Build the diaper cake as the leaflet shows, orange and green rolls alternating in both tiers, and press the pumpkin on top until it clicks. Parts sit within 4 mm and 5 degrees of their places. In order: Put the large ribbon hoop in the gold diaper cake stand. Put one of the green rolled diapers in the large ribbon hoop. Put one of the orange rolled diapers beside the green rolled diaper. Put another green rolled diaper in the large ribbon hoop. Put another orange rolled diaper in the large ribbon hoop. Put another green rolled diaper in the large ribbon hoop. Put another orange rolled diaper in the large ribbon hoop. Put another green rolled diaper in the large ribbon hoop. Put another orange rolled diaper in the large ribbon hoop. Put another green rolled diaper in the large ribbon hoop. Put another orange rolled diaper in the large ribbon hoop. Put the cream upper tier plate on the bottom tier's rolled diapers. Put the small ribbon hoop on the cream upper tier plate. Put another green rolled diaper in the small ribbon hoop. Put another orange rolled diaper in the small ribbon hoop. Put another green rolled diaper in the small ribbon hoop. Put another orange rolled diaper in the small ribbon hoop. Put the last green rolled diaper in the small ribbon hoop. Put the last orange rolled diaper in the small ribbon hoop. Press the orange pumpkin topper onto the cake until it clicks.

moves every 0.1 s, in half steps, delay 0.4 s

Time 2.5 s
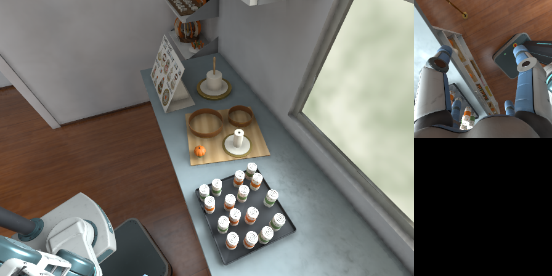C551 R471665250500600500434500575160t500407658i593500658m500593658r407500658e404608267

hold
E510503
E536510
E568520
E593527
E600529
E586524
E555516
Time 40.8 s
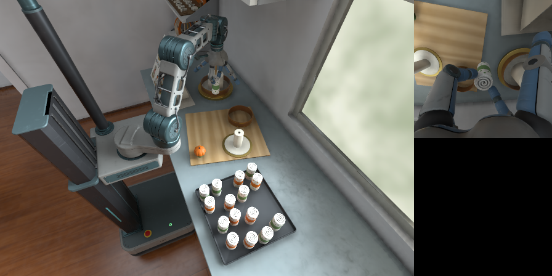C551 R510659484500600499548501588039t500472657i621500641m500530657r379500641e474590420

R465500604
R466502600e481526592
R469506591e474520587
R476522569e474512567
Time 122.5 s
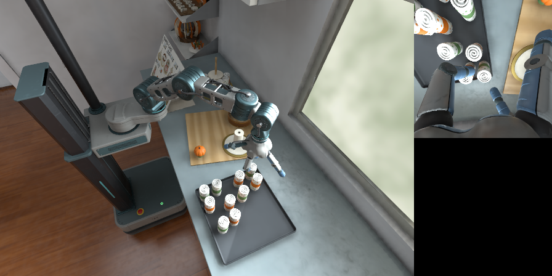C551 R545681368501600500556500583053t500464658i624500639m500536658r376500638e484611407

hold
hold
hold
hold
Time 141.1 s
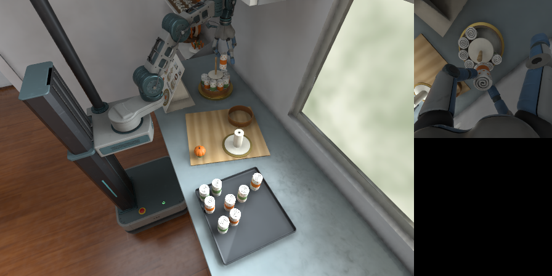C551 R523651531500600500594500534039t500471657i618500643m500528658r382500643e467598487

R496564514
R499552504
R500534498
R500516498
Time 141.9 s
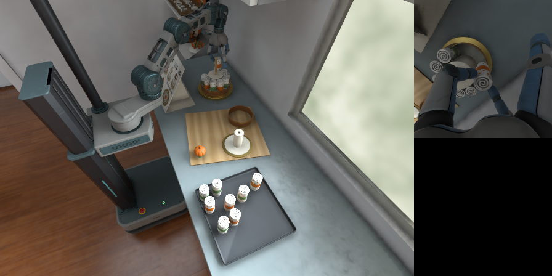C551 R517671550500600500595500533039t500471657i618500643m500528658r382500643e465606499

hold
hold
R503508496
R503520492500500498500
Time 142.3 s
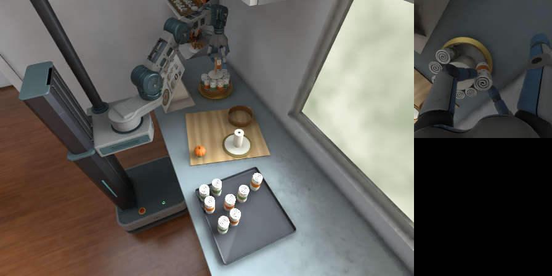C551 R517672550500600500595500532039t500471657i618500643m500528658r382500643e465606499

R504538490
R501550494
R501554496
R500548498
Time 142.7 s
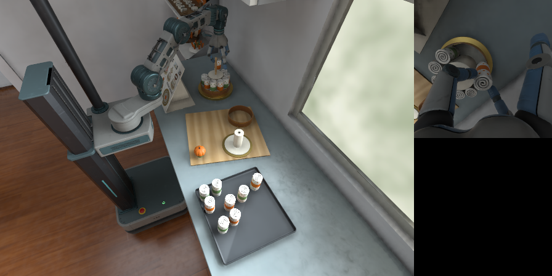C551 R517673550500600500595500532039t500471657i618500643m500528658r382500643e465606499

R500534500
R502522500t500501500
R500510500m500499500
R500504500t500499500m500501500
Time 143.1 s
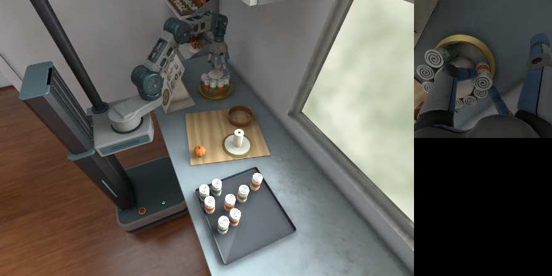C551 R517684549501600500595499532039t500471657i618500643m500528658r382500643e466606499

Rt500497500m500503500
Rm500503500
hold
Rt500501500
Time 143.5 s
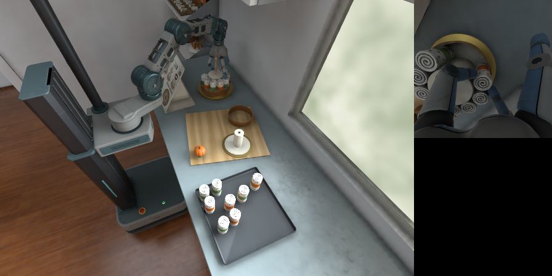C551 R517687549501600500595499532039t500471657i618500643m500529658r382500643e466607499

Rt500501500
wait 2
R500484500
R500468500t500496500i501500499m500505500r499500500
R499452496t500495500i503500498r497500498
R496446489500502502500i504500497r496500497
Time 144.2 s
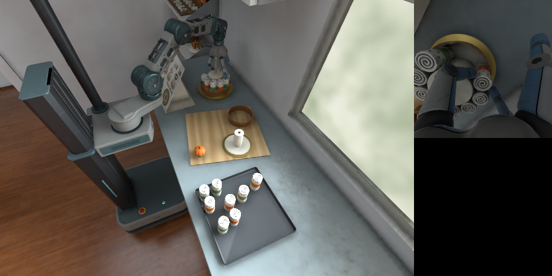C551 R517687549501600500595499532044t500469657i618500643m500532658r382500642e466607499

R485452465500504502500i504500497r496500497
R476464435500506502500r497500497
R476472409500508500500i502500498
R482478396498508500500
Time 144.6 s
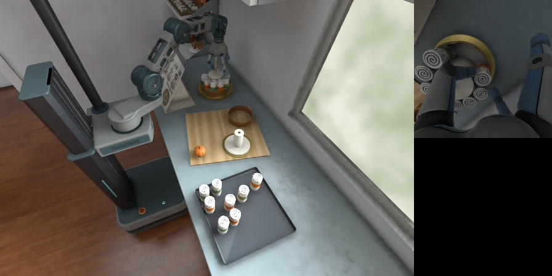C551 R517682549501600500595499532050t500466657i619500642m500535658r380500642e465606498

R487484391498508502500
R489486389500508502500
R491490389500510502500
R493494388498510502500
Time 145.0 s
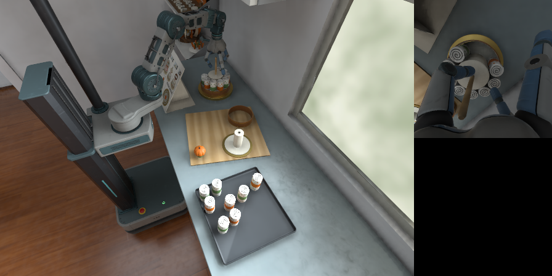C551 R513673537501600501596499528054t500464657i623500639m500537658r376500638e460595489

R497500388498508502500
R499504389498508502500
R502508387498510502500
R501508389500510500500
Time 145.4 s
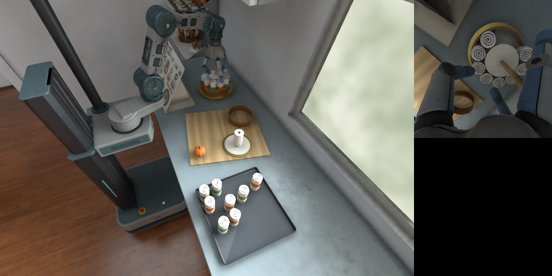C551 R511670514501600501598499522054t500464657i624500638m500537658r376500638e453585473

R501508389500510500500
R501508389498510502500
R501508389498508502500
R501508389498508502500
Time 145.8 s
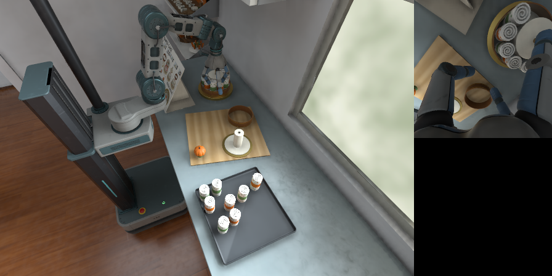C551 R511671490501600500599499516054t500464657i624500638m500537658r376500638e449582461

R499506389500510500500
R499508389500510500500
R501508389498510500500
R501508389498510500500
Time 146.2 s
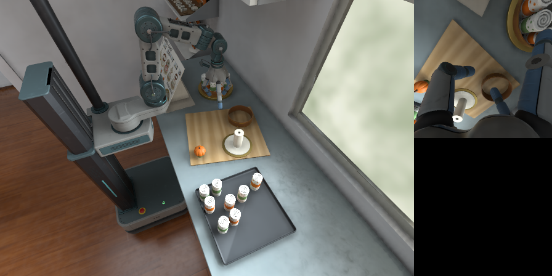C551 R511673466500600500600500510054t500464657i624500638m500537658r376500638e446580451

R501508389500510500500
R501508389500508500500
R501508389498508500500
R499508391498508500500
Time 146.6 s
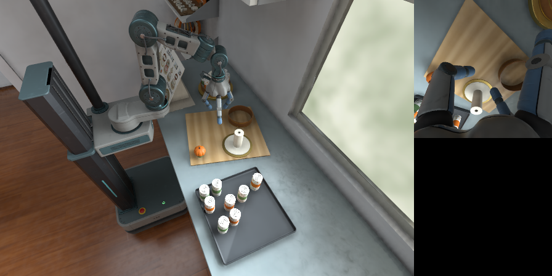C551 R512674443500600500600500503054t500464657i624500638m500537658r376500638e446580442

R499508391500510500500
R501508389500510500500
R501508389498510500500
R499508389498510500500
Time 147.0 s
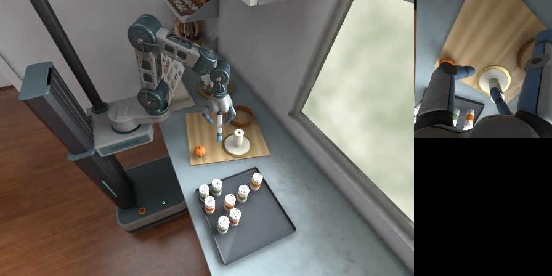C551 R512676419500600500600500496054t500464657i624500638m500537658r376500638e448580433

R497508388498508500500
R497508388500508500500
R493508392500510500500
R488508393498510500500
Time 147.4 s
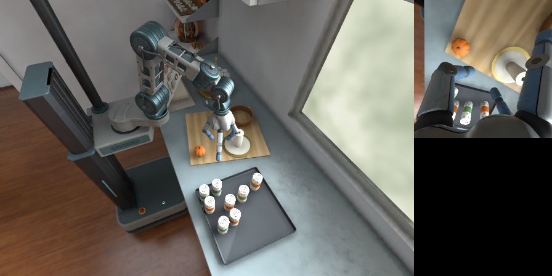C551 R513678396500600500599500490054t500464657i624500638m500537658r376500638e453581422

R484508396498508500500
R481508404498508500500
R483506428498506498500
R487502455498504498500
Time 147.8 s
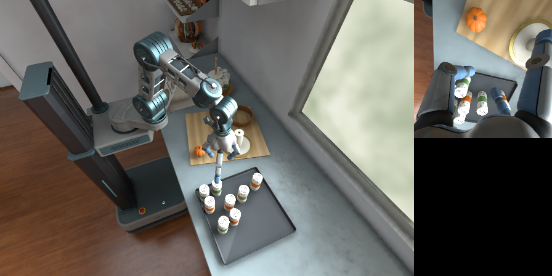C551 R512680372500600501599500483054t500464657i624500638m500537658r376500638e458584409

R493500481
hold
hold
hold
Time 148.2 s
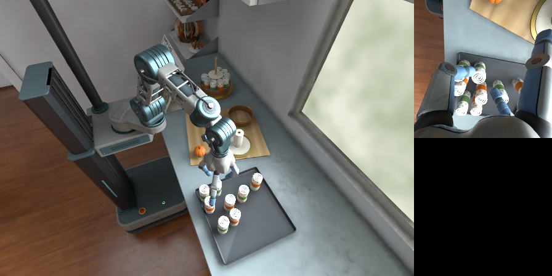C551 R509682352500600500597500478054t500464657i624500638m500537658r376500638e460587397

hold
hold
R500508500
R500520502
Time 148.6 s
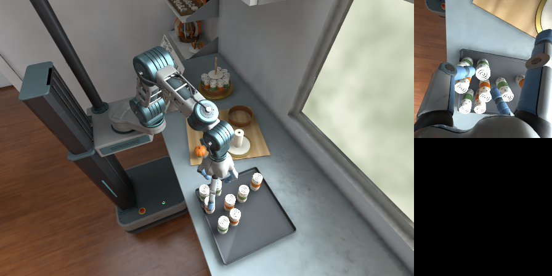C551 R508682350501600500597499477054t500464657i624500638m500537658r376500638e459587395

R500536502
R500544502t500506500m500493500
R500538500t500502500m500497499
R500526500t500501500i498500502m500496499r501500501
R500512500500500500500t500505500i500500499m500494500r500500499
